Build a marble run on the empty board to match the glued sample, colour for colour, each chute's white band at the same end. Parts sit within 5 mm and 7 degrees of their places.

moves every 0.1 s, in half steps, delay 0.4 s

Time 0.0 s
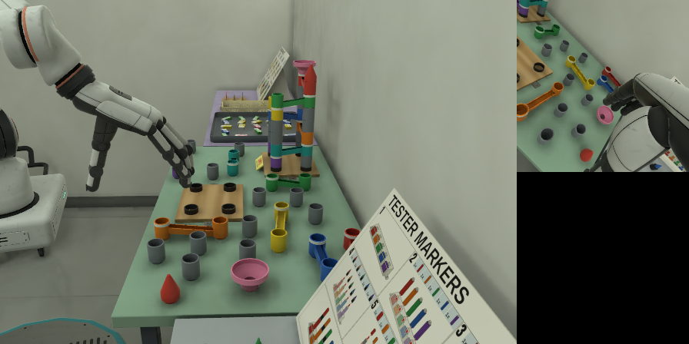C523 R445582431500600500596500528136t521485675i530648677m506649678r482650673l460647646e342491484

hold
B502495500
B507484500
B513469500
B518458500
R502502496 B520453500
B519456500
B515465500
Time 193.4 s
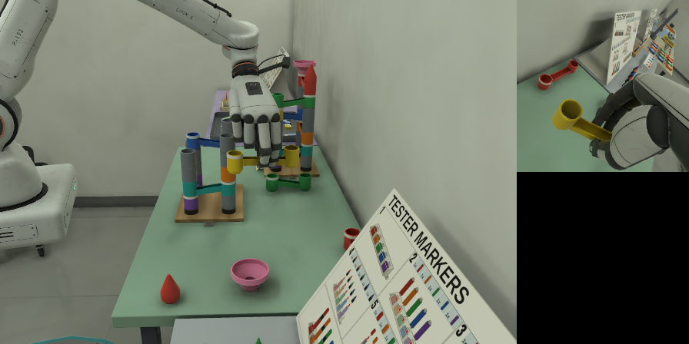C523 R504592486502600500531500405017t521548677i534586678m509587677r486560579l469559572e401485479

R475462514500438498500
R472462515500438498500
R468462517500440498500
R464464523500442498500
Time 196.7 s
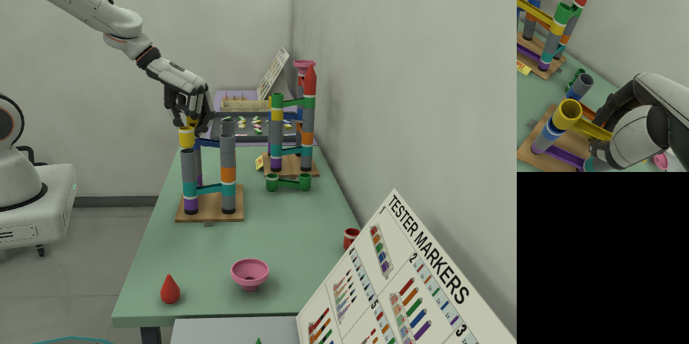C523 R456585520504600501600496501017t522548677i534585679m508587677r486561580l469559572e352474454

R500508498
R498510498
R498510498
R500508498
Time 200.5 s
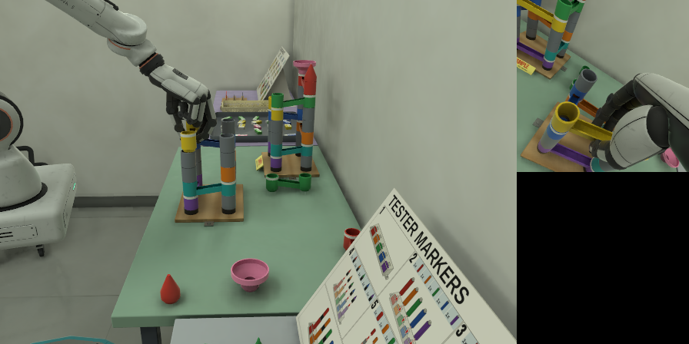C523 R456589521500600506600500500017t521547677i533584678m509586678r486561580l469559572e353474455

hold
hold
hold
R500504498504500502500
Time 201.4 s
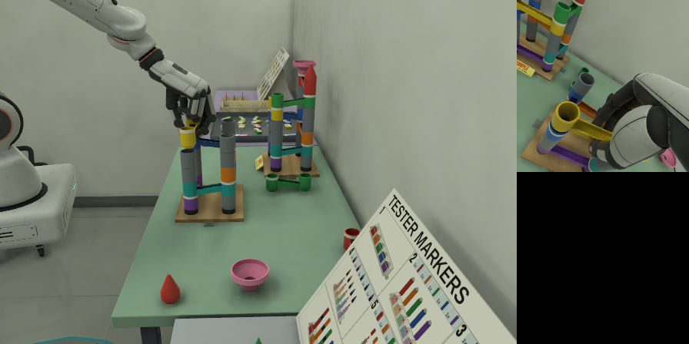C523 R456586520499600507600501500017t521547677i533584678m509586678r486561580l469559572e352474454

R500510500
R500510500
R500506500
R500504498
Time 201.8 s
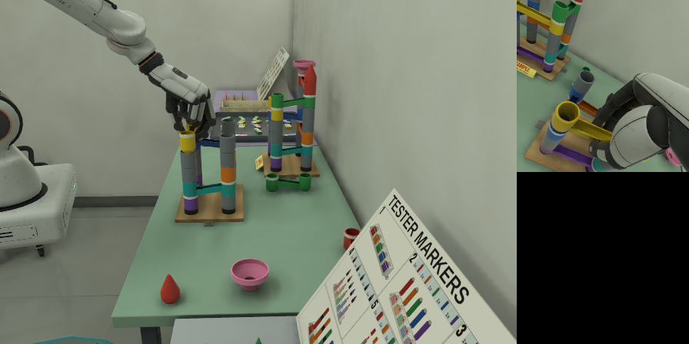C523 R456588520499599510600501499017t521547677i533584678m509586678r486561580l469559572e352474455

hold
hold
hold
R498502498t502510497i499494498m500497498
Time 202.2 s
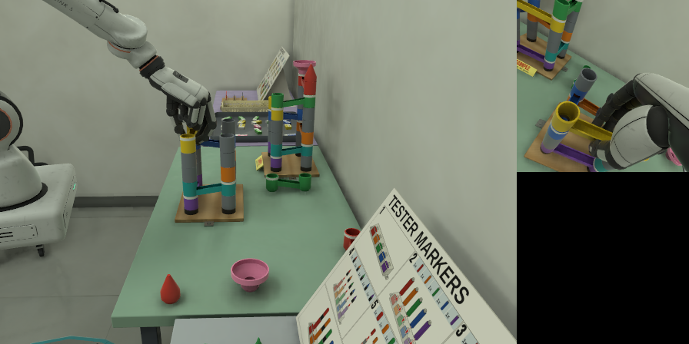C523 R456590520499599510600502499017t521547677i533584678m509586678r486561580l469559572e352474455

Rt501502500i500499500m500499500
R500500498t500499500i500501500m500501500
Rt500499500i500501500m500501500
Rt500498500i500502500m500502500
Rt500498500i500502500m500503500
Rt500493499i500506500m500507500r500499502l500499502
Rt500495499m500504500r500498506l501496504
Rt500497499m500501500r500498505l500499506
Rt501500500r500498509l500499504
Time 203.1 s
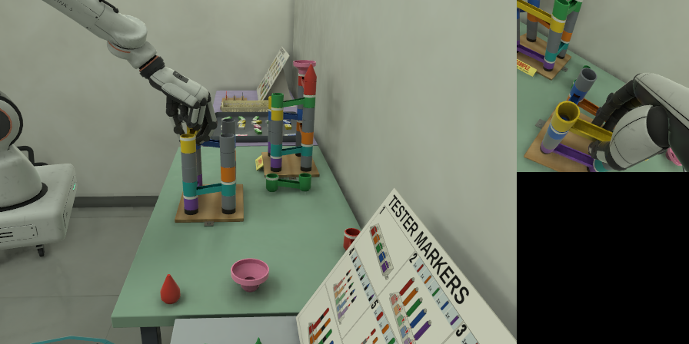C523 R456590520499599510600501499022t521544678i534587678m509589678r486561580l469559572e352474455

Rl500501505
Rt500501500r500499507
R498494498t500497500i500504500m500504500r500500503l501500502
R498478498t500491500i500510500m500510500r500500502l500500502
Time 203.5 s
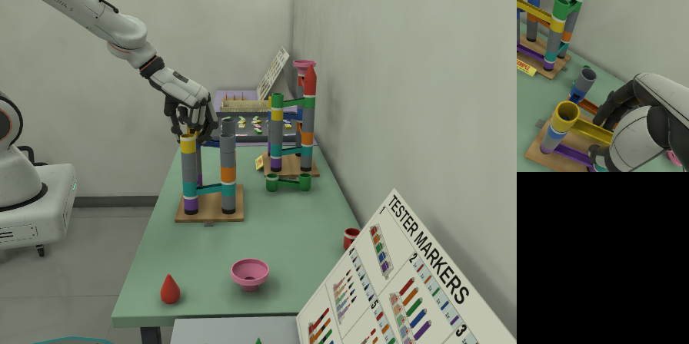C523 R456590520499599510600501499032t521539677i534592678m509593678r486559585l469557577e352474455

R498458504t500486500i500514500m500514500l500499502
R496442520t500488500i500512500m500512500
R494436542498498500500l501499501
R488446567m500502500l501499501
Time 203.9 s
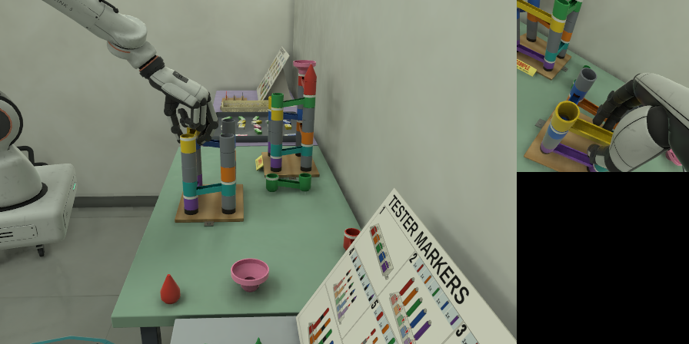C523 R456589520499599510600501499036t521538677i534595678m509595678r486557593l469557581e351474454

R484460589498498502500l501499501
R481472599498498502500
R480484603498498500500
R480496603498498500500
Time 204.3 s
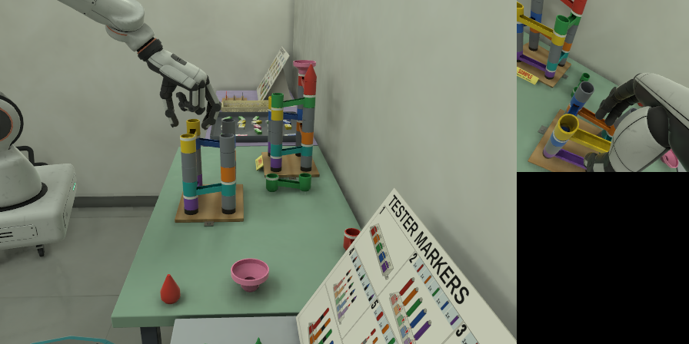C523 R455577527500600510600501499063t521525677i534609678m509609678r486557594l469556584e351475453

R480506601
R482514601500498502500
R483520599500498500500
R483528597500498500500
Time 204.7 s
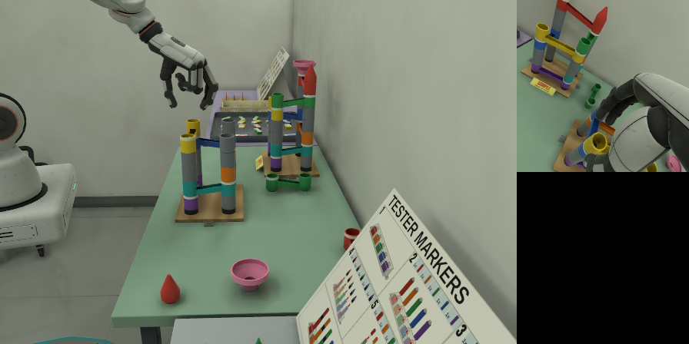C523 R451572548500600507600500500064t521524677i534609678m509609678r486557594l470555584e361474462

R481532597500498500500
R481538591500498500500
R482542589500498500500
R484548587500498500500
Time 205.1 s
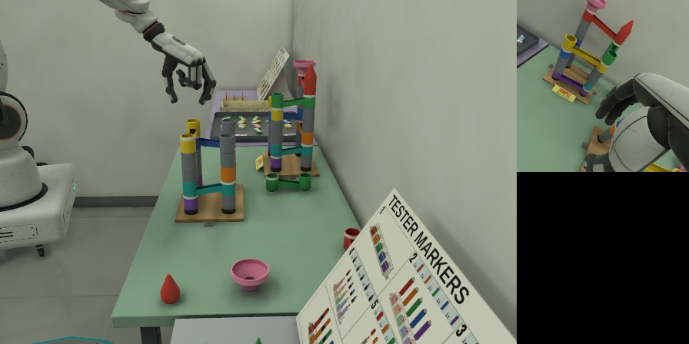C523 R447575571500600505600500501064t521524677i534609678m509609678r486557594l470555584e369476479

R484552585500496500500
R484558581
R484562579500498498500
R487566575
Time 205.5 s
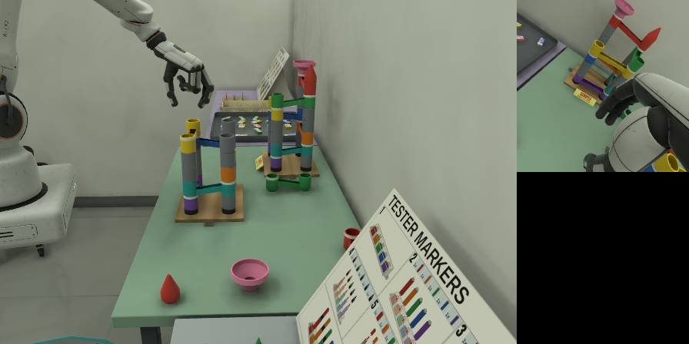C523 R443584592499600502600501502064t521524677i534609678m509609678r486557594l470555584e375483498

R487570569
R488570559502498500500
R489566549
R493556535502498498500
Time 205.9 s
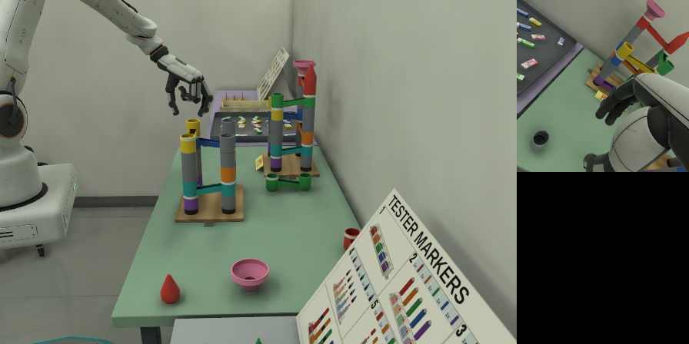C523 R441596608499600501600501503064t521524677i534609678m509609678r486557594l470555584e377491511

R496544522
R499532510
R500520502502500500500
hold
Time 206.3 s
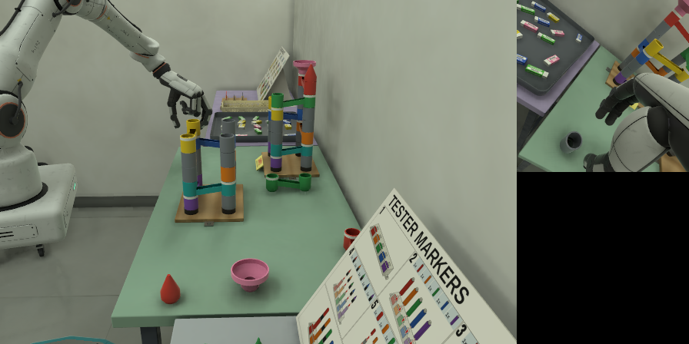C523 R438613623499600499600501504064t521524677i534609678m509609678r486557594l470555584e379506528

hold
hold
hold
hold
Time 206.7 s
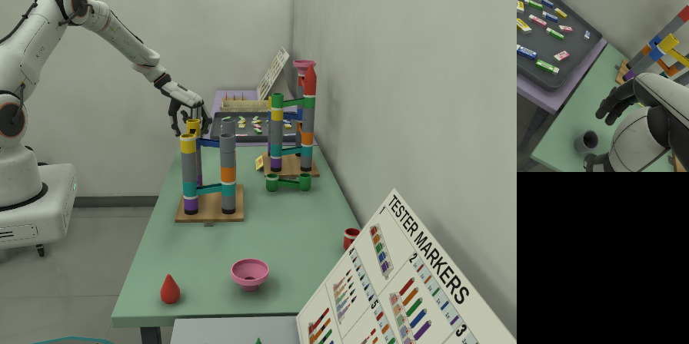C523 R437620625500600500600500504064t521524677i534609678m509609678r486557594l470555584e379509530

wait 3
R498508498t500505500i500495500m500496500
R496520498t500506500i500494500m500495500
R496530498i500494500m500495500
R498532498t500505500i500494500m500495500
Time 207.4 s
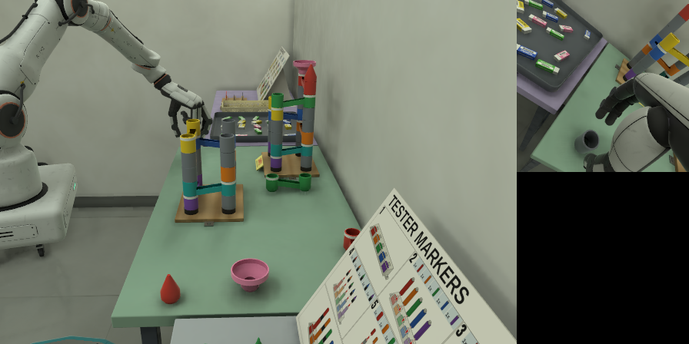C523 R438620625500600500600500504064t521524677i534609678m509609678r486557594l470555584e379509530

R500528498t500504500i500494500m500495500
R500522498t500504500i500494500m500495500
R498512498t500505500i500494500m500495500
R498506498t500505500i500494500m500495500
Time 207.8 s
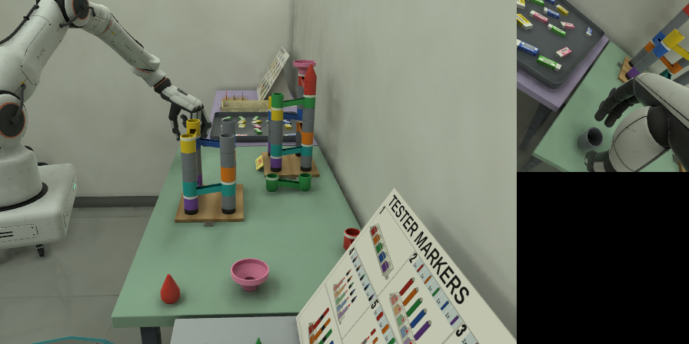C523 R437625625500600500600500504052t521529677i534602678m509603678r486557594l470555584e380511532

Rt500505500i500494500m500495500
Rt500505500i500494500m500495500
Rt500505500i500494500m500495500
Rt500500499i500499500m500495500
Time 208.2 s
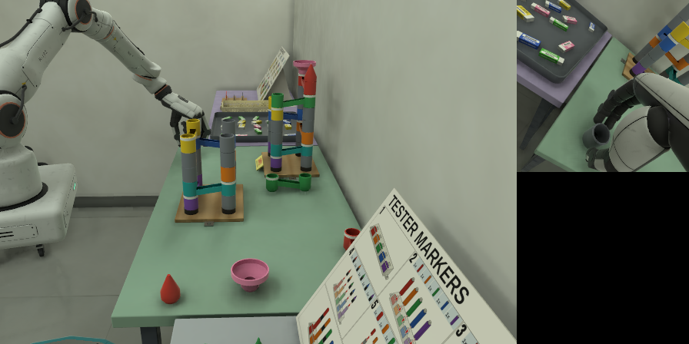C523 R437630625500600500600500504041t521534677i534595678m509597678r486557594l470555584e380513533

Rt500500499m500499500
Rt501509498i499494498m500498499r500500499l500500499
Rt501515497i499492498m500497498r500500496l500501497
Rm500496498l501501496
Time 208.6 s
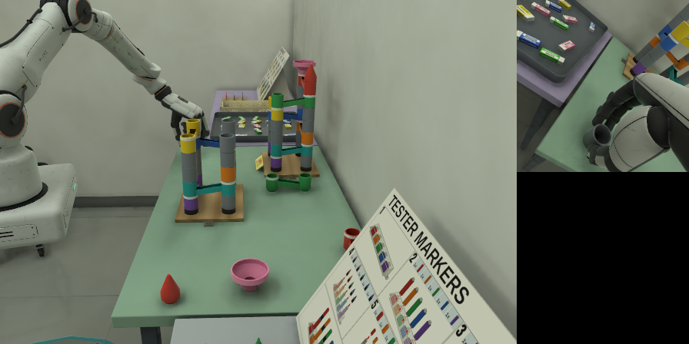C523 R437630626500600500600500504031t521538677i534590679m509591678r486557594l470555584e380513533

R498496498r500500496l501501496
R498480498i498492498m500495498r499500496l501501497
R501460494r499500496l501501497
R508440481t502513497r500501496l500501497
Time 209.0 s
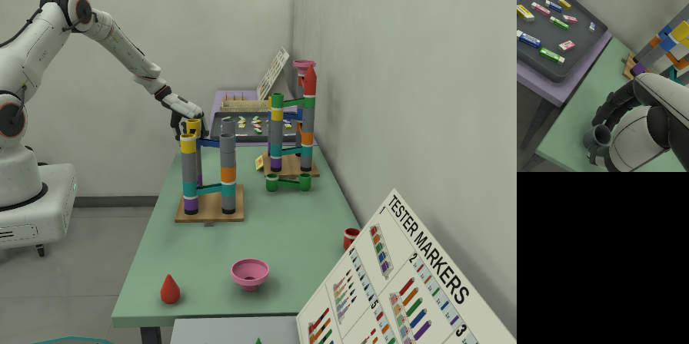C523 R437630626500600500600500504029t521539677i534589679m509590678r486557592l470556583e380513533

R518428463r500501496l500501497
R528428442t502514497i499491497r500501496l500501497
R535436429t502515497m500494498r500501496l500501497
R540442421t502516496i498490497l500501497
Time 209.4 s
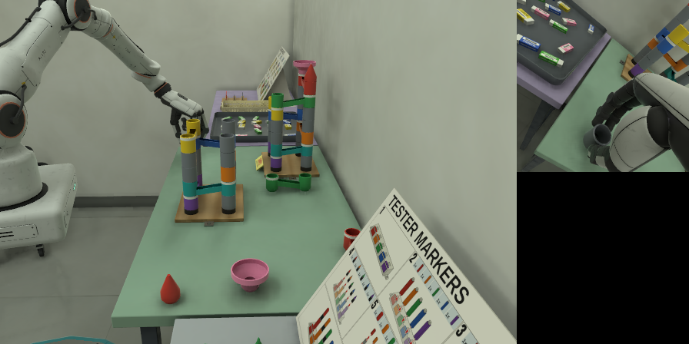C523 R437625625500600500600500505029t521539677i534589679m509590678r486557586l470557578e379509530

R540444419t503517496r499502498
R540446417
R540446417498500498500r499502499
R540446417
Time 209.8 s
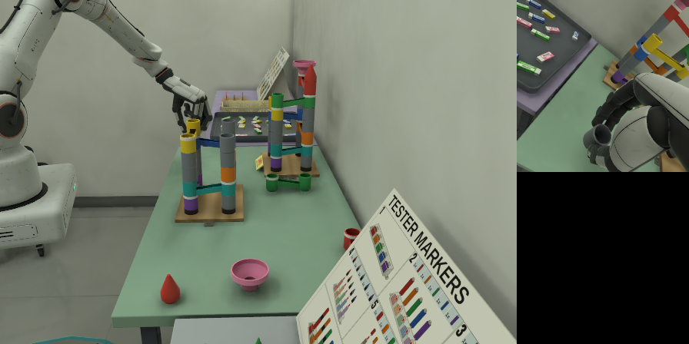C523 R444610612500600501600500505028t521539677i534588678m509590678r486558581l469559574e380496517

R540446417
R540446419
R540446419
R540446417
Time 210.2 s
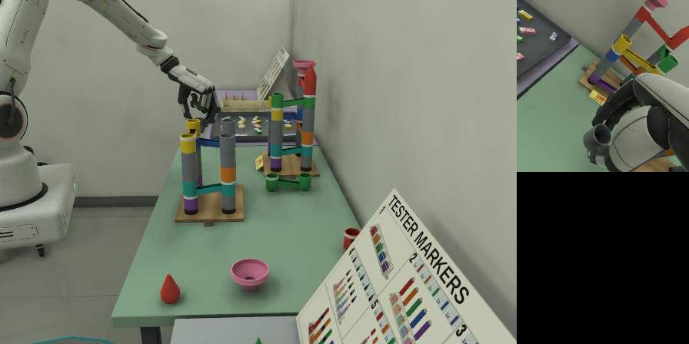C523 R453598594501600501600499505028t521539677i534589679m509590678r485560580l469559572e380486502

R540446417
R540446417
R540446417496502498500
R540446419
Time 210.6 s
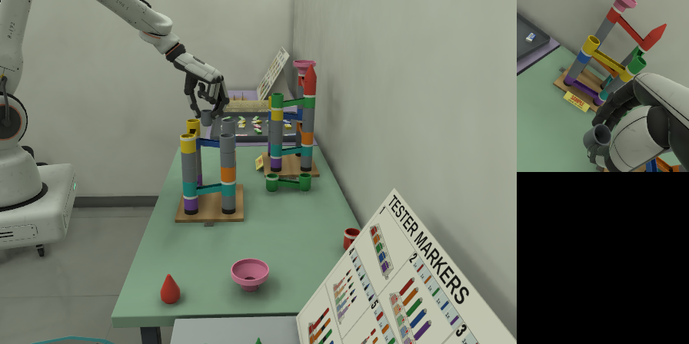C523 R462587576501600501600499505028t521539677i534589679m509590678r485560580l469559572e377479488

R540448421
R537454423
R533466433
R525488444
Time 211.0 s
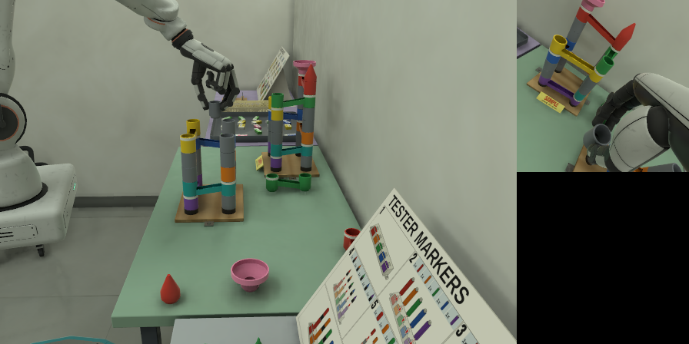C523 R470577560501600500600499505028t521539677i534589679m509590678r485560580l469559572e374476479

R518508460
R510518477
R503518490
R498510498
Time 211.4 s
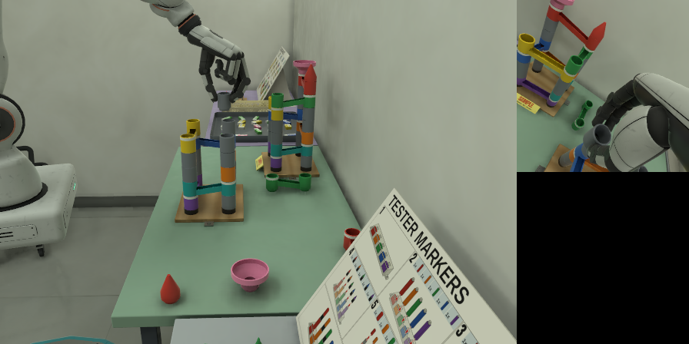C523 R478567544502600500600498504028t521539677i534589679m509590678r485560580l469559572e370475471

hold
hold
R498504498502500500500
R498510498506500501500
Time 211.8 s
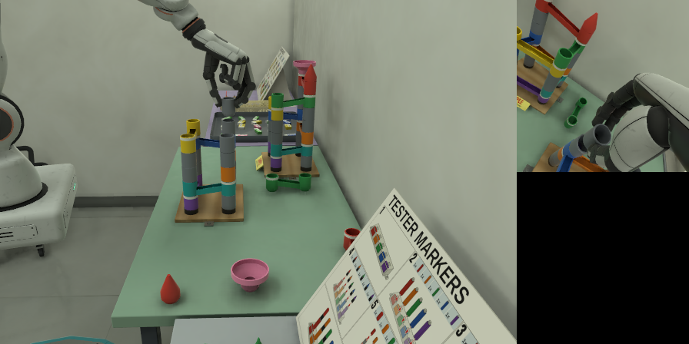C523 R480571538502600499600498504028t521539677i534589679m509590678r485560580l469559572e371475470

R498510496
R498508498
R500508498
R500510498
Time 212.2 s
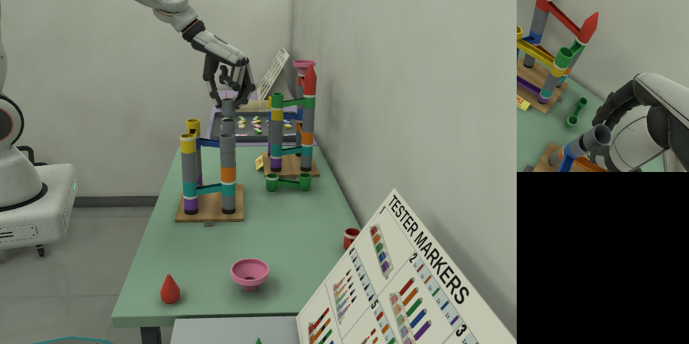C523 R480572539502600500600498504028t521539677i534589679m509590678r485560580l469559572e371475470

R498510498
R496508498
R498506498
R500504498
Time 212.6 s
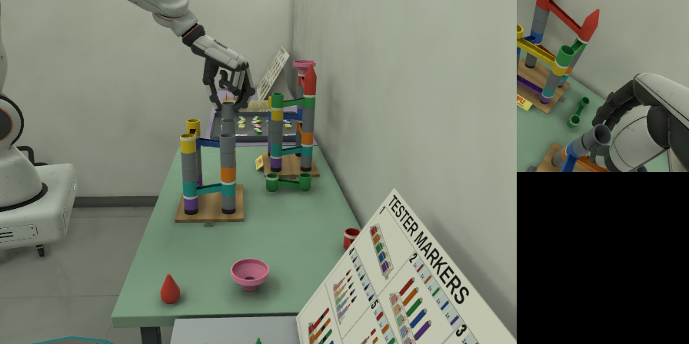C523 R480574539502600502600498504028t521539677i534589679m509590678r485560580l469559572e371475470

hold
hold
hold
R498502498
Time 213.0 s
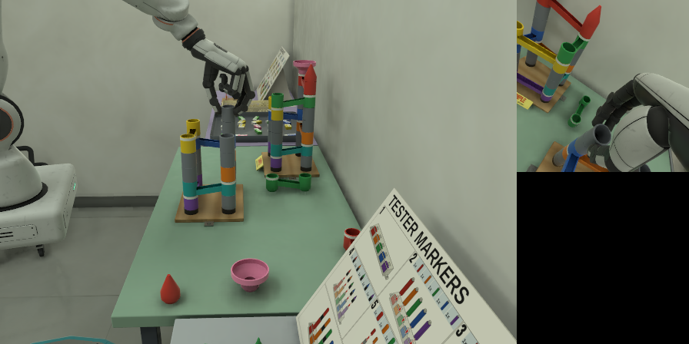C523 R480576539502600502600498504028t521539677i534589679m509590678r485560580l469559572e371475470

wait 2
Rt501508499i499495499m500497499
R498500498t500499500i500499500m500499500
Ri500501500m500501500
Rt500499500i500502500m500502500
Rt500499500i500503500m500503500
Rt500498500i500503500m500503500
Rt500492500i500510500m500508500r500500504l501498504
Rt501494500i500510499m500508500r500498505l500498504
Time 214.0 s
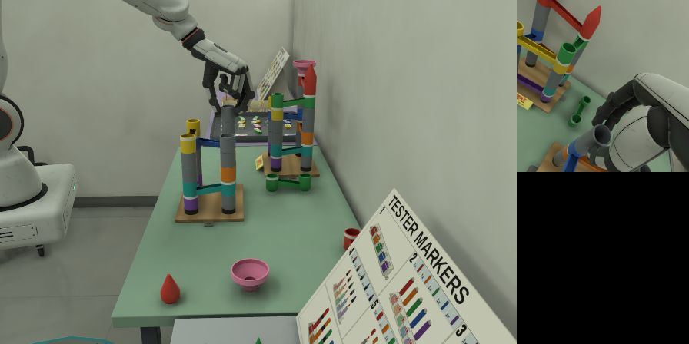C523 R480576539502600502600498504032t521537677i534590679m509591678r485560580l469559572e371475470

Rm500506500r501496506l500497508
Rr501498507l500499505
Rt500501500i499500500r500499506l501500504
Rr499501505l501500502
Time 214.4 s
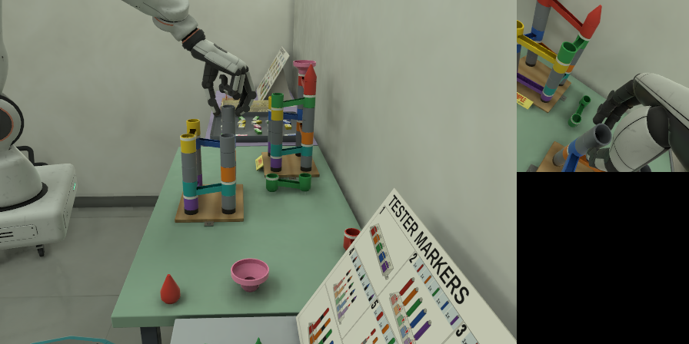C523 R480576539502600502600498504044t521532677i534598679m509598678r486560582l469558574e371475471

R500492498r500500503l501500502
R500478498r500500503l500500502
R502460498500496500500l500500502
R512444499500486500500
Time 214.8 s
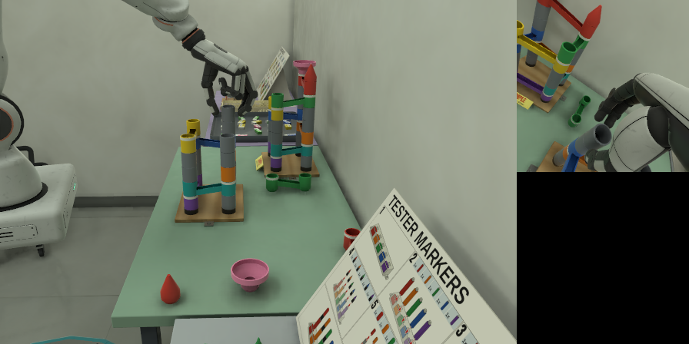C523 R480576539502600502600498504049t521531677i534602678m509601678r486557590l469557581e371475471

R528442503500476500500l501499501
R550458505500468500500l501499501
R566484508500462500500
R569512509500460500500
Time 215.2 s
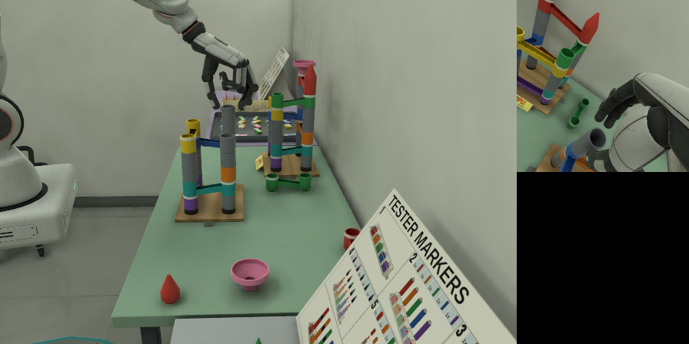C523 R481570539502600502600498507049t522532677i533602678m509601678r486557594l469556584e370474470

R564532508502460500500
R556542505502460498500
R550546503502460498500
R544550504504460498500
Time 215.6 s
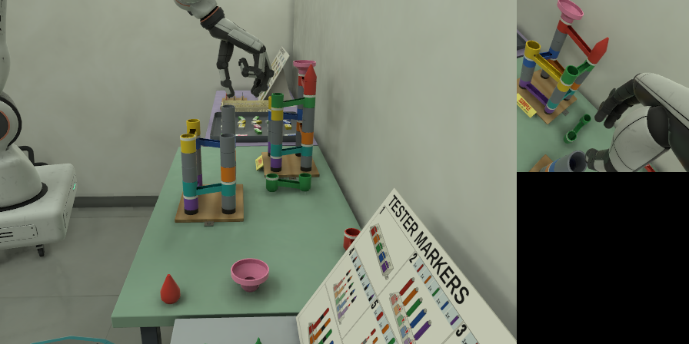C523 R492563541501600500595499532049t522532677i533602678m509601678r486557594l470555585e375475471

R540556504504458498500
R536558503502458498500
R536564503502456498500
R538576504502450500500
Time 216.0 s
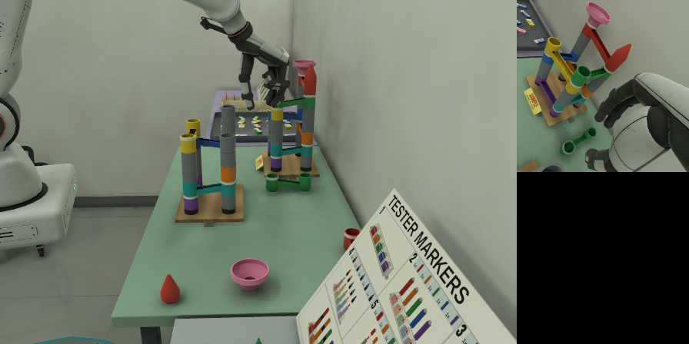C523 R504573542500600500580500560049t521532677i533602678m509601678r486557594l470555585e389479476

R538586504502446500500
R536590503502446500500
R530588503502448500500
R526584500502456502500
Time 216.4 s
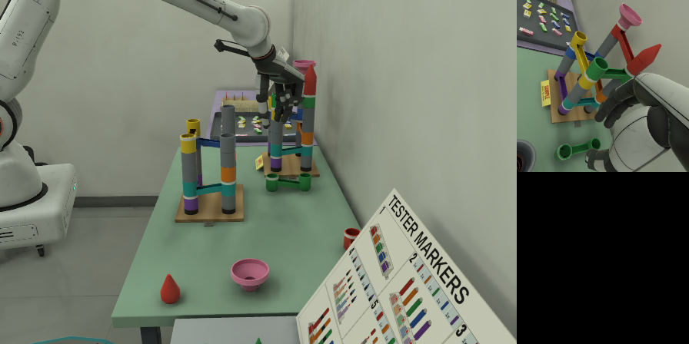C523 R514589544501600499550500586049t521532677i533602678m509601678r486557594l470555585e410491480

R520576500502464502500
R514562501502472500500
R508546501502480500500
R504532498502488500500
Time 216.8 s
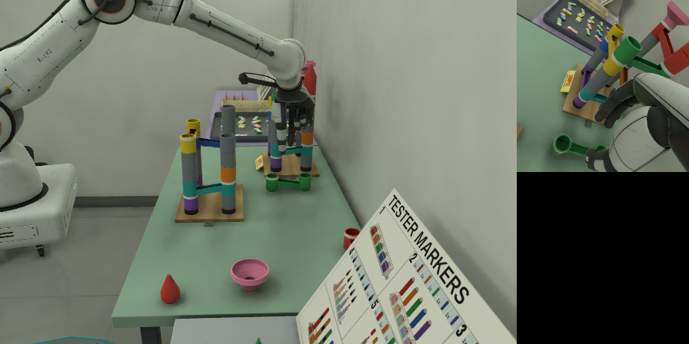C523 R521605545501600499517501599049t521532677i533602678m509601678r486557594l470555585e424504482

R500520498500494500500
R498508498
hold
hold
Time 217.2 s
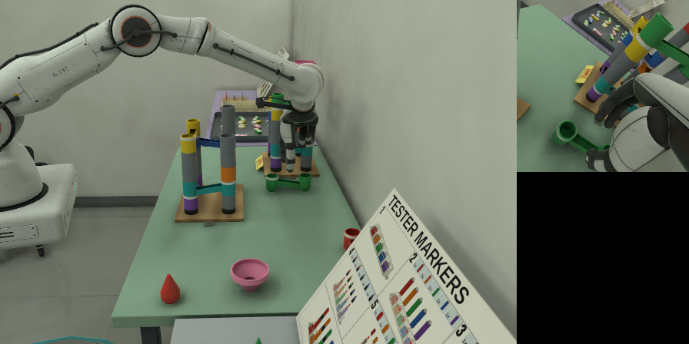C523 R524619545500600500496500600049t521532677i533602678m509601678r486557594l470555585e436522485

R500514500t500502500m500499500
R500532500500502498500t500506500i500496500m500495500
R498544500
R498542498t500505500i500495500m500495500
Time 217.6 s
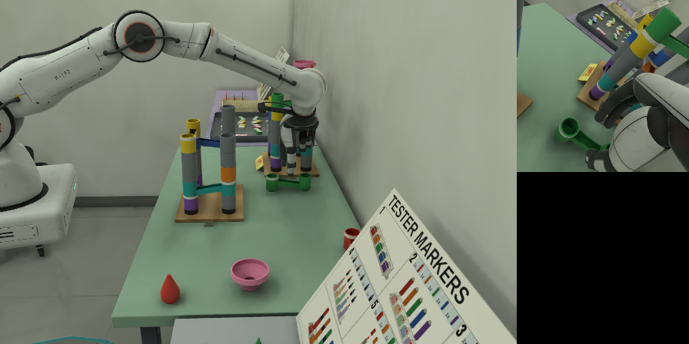C523 R524620545500600500496500600049t521532677i533602678m509601678r486557594l470555585e437523485

R498538498t500505500i500495500m500495500
R500530498t500505500i500495500m500495500
R498520498t500505500i500495500m500495500
R498510500t500505500i500495500m500495500
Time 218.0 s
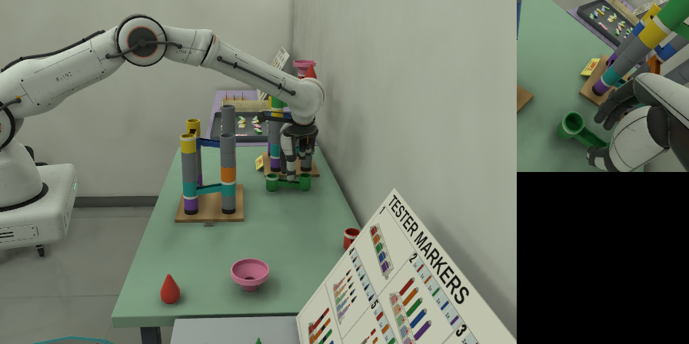C523 R524629545500600500496500600038t522538677i533597678m509596678r486557594l470555585e438527485

Rt499505500i500495500m500495500
Rt499505500i500495500m500495500
R498498498t500505500i500495500m500495500
Rt500500499i500495500m500500499
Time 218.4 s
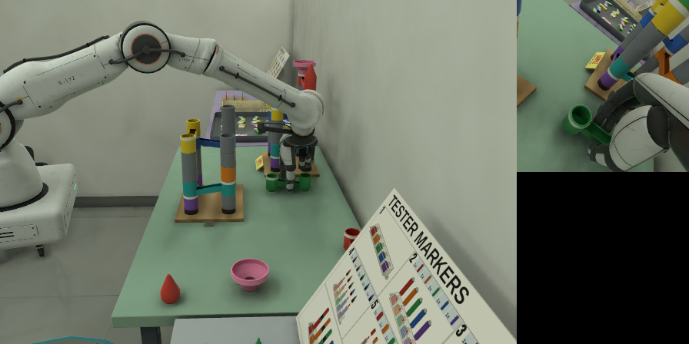C523 R524634545500600500496500600026t522543677i533591678m509590678r486557594l470555585e439529486

Rt500505498i500499499m500498498r500500499
Rt501512497i500497499m499495498r500500496l500501497
Rt502518495i499495498m499493498l501501496
Ri499494498m499492498r500500496
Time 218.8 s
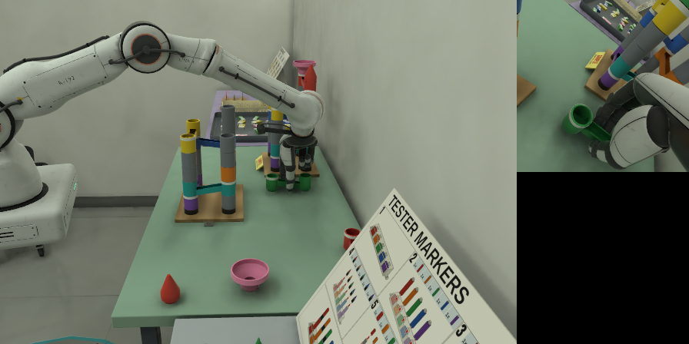C523 R524634545500600500496500600019t521546677i533586679m509586678r486557594l470555585e439529486

Ri499492498m500492497r500500496l501501496
Rt501515496r500500496
Rr500501496l500501497
Rr500501496l500501497
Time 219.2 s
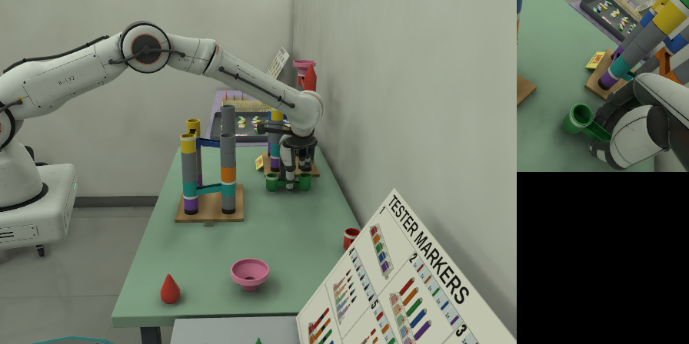C523 R524634545500600500496500600017t522548677i534586678m509586678r486557590l470556581e439529486

hold
Rr499501496l500501497
hold
Rr500501497l500501497
